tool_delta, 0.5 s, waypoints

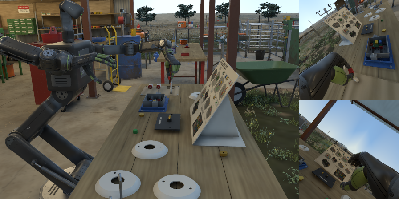R -181 215 1089, 69 71 11, 71 -70 10, 70, tips 15 5 125, 21 89 126, 4 89 125, -12 90 122, -27 91 108. L 114 351 1627, -11 98 -17, -52 9 85, 4, tips 15 -35 124, 15 -63 125, 7 -45 62, -10 -43 56, -22 -42 51. Base. Camera 460, -1 29 96, 100 3 0

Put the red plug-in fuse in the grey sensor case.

R499500500500500500499t500500500i500500500m500500500r500500500l500500500 L674411540489506556496t501488496i502512496m500500500r500500500l500500500 B500500500
